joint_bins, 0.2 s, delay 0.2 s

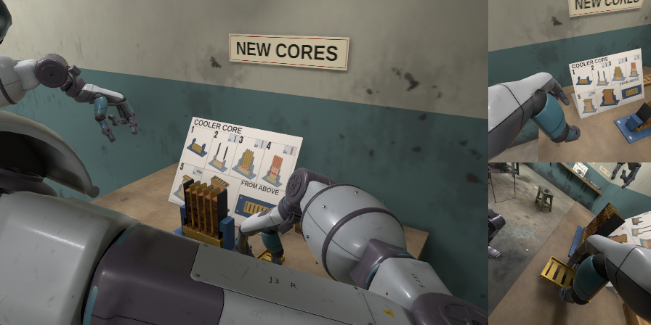R joints 84 61 -67 112 98 -61 -47, 605 -193 36, 0 0 -100, 4 100 0, 51, tips 22 21 153, 29 93 155, 6 93 154. L joints 95 83 -58 120 85 -54 46, 659 339 264, 0 -42 -91, -100 0 -1, 37, tips 21 -18 153, 22 -98 155, 9 -54 92. Torso joints 415. Base. Camera -35 -603 612, 76 53 -38, 57 -82 -1

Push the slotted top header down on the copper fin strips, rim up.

136 135 130 140 118 134 167 78 128 128 128 128 128 128 128 128 128 128 128 128 128 128 128 128 81 128 128 128 128 128 128 128 128 128 128 128 128 128
